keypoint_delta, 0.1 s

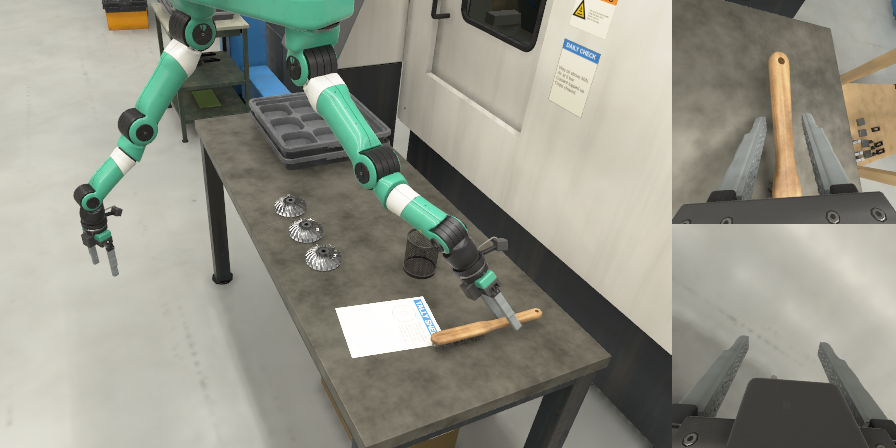R -644 1131 1333, 0 100 0, -82 0 57, 80. L 409 876 892, 61 76 -23, 29 -48 -82, 40. Base. Camera 1627, 2 58 81, 100 -4 0

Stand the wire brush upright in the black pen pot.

R500500500 L500500500488519533512481467 B500500500
